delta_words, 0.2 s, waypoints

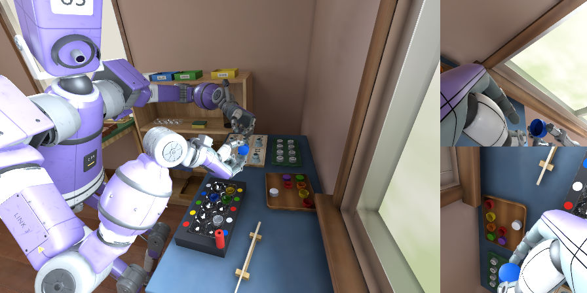R 39 261 464, 67 -3 75, 19 97 -13, 14, tips 16 27 125, 16 67 126, 7 44 66, -10 41 59. L 44 245 561, -28 18 -94, -93 -31 22, 3, tips 15 -34 124, 16 -60 126, 6 -43 75, -10 -40 66. Base. Camera 492, -4 46 89, 100 8 0

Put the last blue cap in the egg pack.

R left 7 up 9 near 8 tipaway 5 cw 2 tipleft 1 close 14t500506499i501493499m500500500r500500500 L left 8 down 9 near 42 tipnear 8 ccw 2 tipleft 3 open 1t500501501i500500500m500500500r500500500
